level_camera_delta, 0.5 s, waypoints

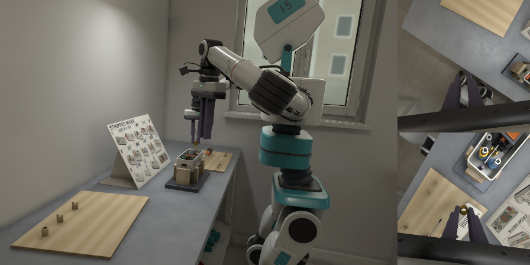R 4 337 1448, 0 100 1, -97 0 -25, 20. L 31 178 868, -1 100 0, -48 0 88, 15. Base. Camera 486, 1 20 98, 100 -6 0

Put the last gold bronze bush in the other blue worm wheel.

R480473387499397499481 L500500500500500500500 B500500500
